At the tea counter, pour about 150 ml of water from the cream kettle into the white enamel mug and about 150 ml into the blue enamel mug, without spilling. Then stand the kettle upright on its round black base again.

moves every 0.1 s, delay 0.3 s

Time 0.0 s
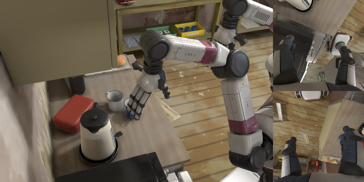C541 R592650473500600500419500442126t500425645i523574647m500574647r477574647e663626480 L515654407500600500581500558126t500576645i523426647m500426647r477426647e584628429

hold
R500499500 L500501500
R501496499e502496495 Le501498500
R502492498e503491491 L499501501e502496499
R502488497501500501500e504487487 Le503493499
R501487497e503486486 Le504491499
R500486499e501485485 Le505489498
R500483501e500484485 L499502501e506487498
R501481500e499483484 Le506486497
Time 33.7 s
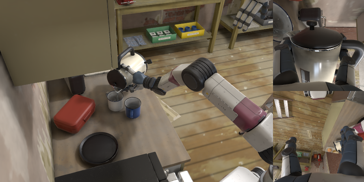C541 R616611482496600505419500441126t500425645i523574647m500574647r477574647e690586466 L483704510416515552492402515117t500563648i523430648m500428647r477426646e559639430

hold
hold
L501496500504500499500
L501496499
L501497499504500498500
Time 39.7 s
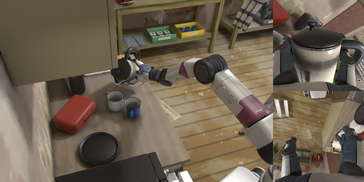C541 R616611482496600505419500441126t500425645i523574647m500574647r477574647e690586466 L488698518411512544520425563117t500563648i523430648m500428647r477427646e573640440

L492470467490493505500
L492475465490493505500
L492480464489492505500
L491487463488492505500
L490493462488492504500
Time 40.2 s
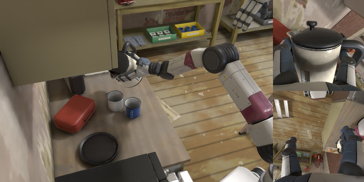C541 R616611482496600505419500441126t500425645i523574647m500574647r477574647e690586466 L484681504406511533520440577117t500563648i523430648m500428647r477427646e578624436

L489496461488492504500
L489499461488491504500
L489502461488491504500
L489504460488491503500e499504503
L488505459489491502500
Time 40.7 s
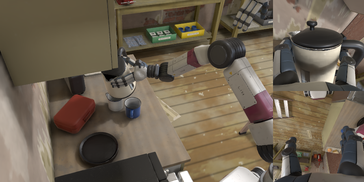C541 R616611482496600505419500441126t500425645i523574647m500574647r477574647e690586466 L479676484402508517513462592117t500563648i523430648m500429647r477427646e580618433

L487505458489491502500
L487507457489491501500
L486509456490491501500t500476502i500513502r500516504
L486511455492491501500
L486513455494491500500
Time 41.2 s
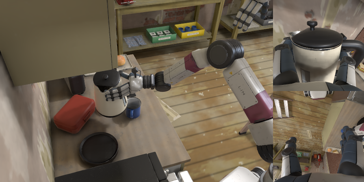C541 R617611482496600505419500441126t500425645i523574647m500574647r477574647e690586466 L472678463400505500499486599117t500564648i523431648m500429647r477428646e579619433

L486517456497491500500
L488520460499492500500
L490521466500494500500
L494519477501496500500e489518503
L497516487t500475503i500512503m500513503r500514504e493517505
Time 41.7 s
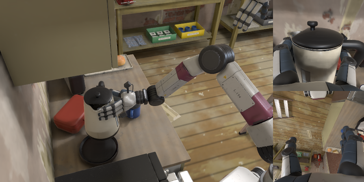C541 R616611481496600505419500441126t500425645i523574647m500574647r477574647e690586466 L464686439401504484484501599117t500565647i523432647m500430647r477429646e571623431

L500510495501499500500e495513504
L501504499e497507502
Le498503500
Le498502499
L501497500500500501500e497502499
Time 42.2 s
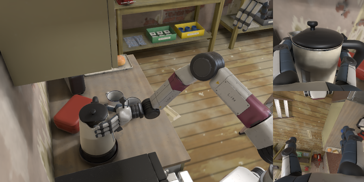C541 R616611482496600505419500441126t500425645i523574647m500574647r477574647e690586466 L461696428403503477477501597117t500565647i523432647m500430647r477428646e565631431

Le497502499
L501498500500500501500
L501497500500500501500
hold
hold
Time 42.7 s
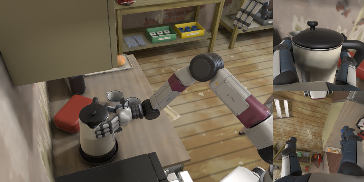C541 R616611482496600505419500441126t500425645i523574647m500574647r477574647e690586466 L461697428403503477477502597117t500565647i523432647m500430647r477428646e565632431

L501499500
L501502499500500501500
L502506498
L502508498500499501500
L501508499
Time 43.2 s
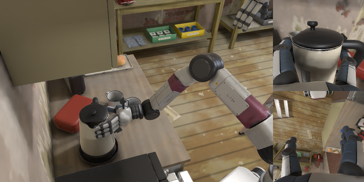C541 R616611481496600505419500441126t500425645i523574647m500574647r477574647e690586466 L461697428403502477477502597117t500565647i523432647m500430647r477428646e565632432

L501506500500500501500
L501505500
L501503500
Lt500474503m500512503r500513504
hold
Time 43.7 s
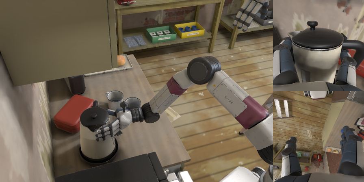C541 R616611481496600505419500441126t500425645i523574647m500574647r477574647e690586466 L461702427403501476476503597117t500565647i523432647m500430647r477428646e564636432

hold
L501499500500500500500t500487502i500506502m500506502r500507502
Lt500501500i500501500m500501500r500501500
Lt500502500i500499500m500499500r500499500
Lt500503500i500497500m500497500r500497500
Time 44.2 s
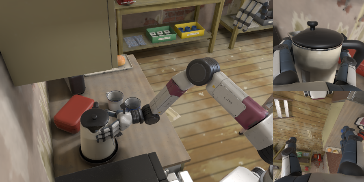C541 R616611481496600505419500441126t500425645i523574647m500574647r477574647e690586466 L461703427403501477477503597117t500565647i523432647m500430647r477428646e563638433

Lt500503501i500495500m500496499r500496499
Lt500509498i500490497m500492497r500493497
Lt500519491i500485492m500485491r500486491
Lt500526485i500484490m500487492r500489493
Lt500526483i500483489
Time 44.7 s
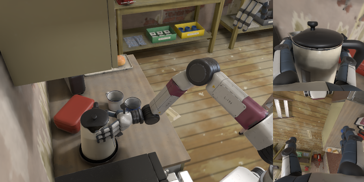C541 R616611481496600505419500441126t500425645i523574647m500574647r477574647e690586466 L461703427403501477477503597124t500568647i523430648m500426647r477425646e563638433

Lt500521484i500488491
Lt500513488i500497497r500499499
Lt500506493i500502501
L501500500t500502498
L503500501t500499500
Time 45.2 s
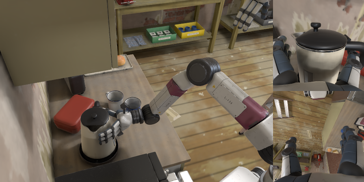C541 R617611481496600505419500441126t500425645i523574647m500574647r477574647e690586466 L461703427403500476476504597126t500594633i523410637m500412638r477413638e563638433

L508501502t500498502
L515502504t500497504
L523501505t500496504
L531500507t500495505
L537497509t500495504
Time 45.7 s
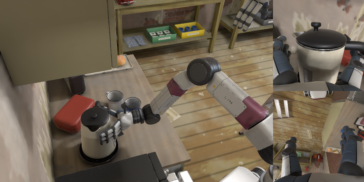C541 R617611481496600505419500441126t500425645i523574647m500574647r477574647e690586466 L462703428403501476476503597126t500596630i523412637m500412638r477412638e564637433

L539492509
L536487509
L532483508
L524484505
L515490503
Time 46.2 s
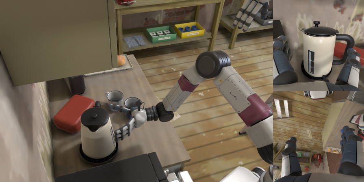C541 R617611481496600505419500441126t500425645i523574647m500574647r477574647e690586466 L479702431403501477477503597126t500591635i523412637m500412638r477412638e573632437

L507496502
hold
L500500500
hold
hold
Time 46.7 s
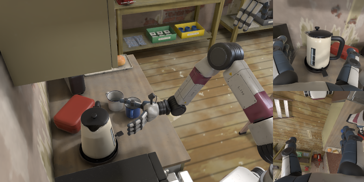C541 R617611481496600505419500441126t500425645i523574647m500574647r477574647e690586466 L490696434403501477477503597126t500590636i523412637m500412638r477412638e582625438

hold
hold
hold
L499501501
hold
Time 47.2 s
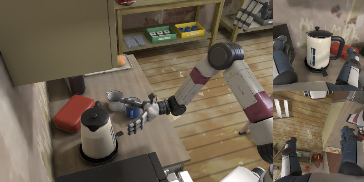C541 R617611481496600505419500441126t500425645i523574647m500574647r477574647e690586466 L490696434403501477477503597126t500590636i523412637m500412638r477412638e582625438

hold
hold
hold
hold
hold
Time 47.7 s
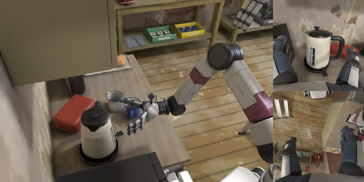C541 R617611481496600505419500441126t500425645i523574647m500574647r477574647e690586466 L490696434403501477477503597126t500590636i523412637m500412638r477412638e581625438

hold
hold
hold
hold
hold
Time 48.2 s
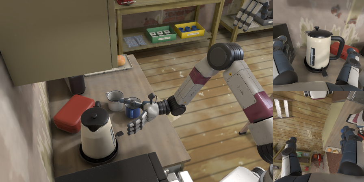C541 R617611481496600505419500441126t500425645i523574647m500574647r477574647e690586466 L490696434403501477477503597126t500590636i523412637m500412638r477412638e581625438

hold
hold
hold
hold
hold
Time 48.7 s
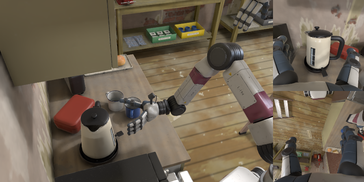C541 R617611481496600505419500441126t500425645i523574647m500574647r477574647e690586466 L490696434403501477477503597126t500590636i523412637m500412638r477412638e581625438

hold
hold
hold
hold
hold
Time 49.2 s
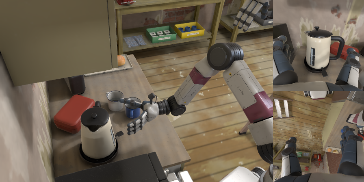C541 R617611481496600505419500441126t500425645i523574647m500574647r477574647e690586466 L490696434403501477477503597126t500590636i523412637m500412638r477412638e581625438

done
